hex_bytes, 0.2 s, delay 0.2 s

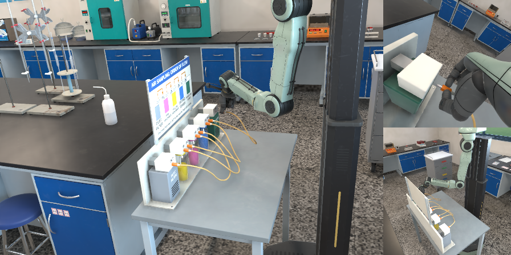R 108 732 1879, -20 98 3, 31 3 95, 1, tips 22 41 129, 25 68 131, 8 54 76, -14 52 67. Base. Camera 895, -3 39 92, 100 9 0

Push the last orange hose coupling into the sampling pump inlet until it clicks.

84180480F7FE7FC826FFF800800800800800800800800800800800800800800800
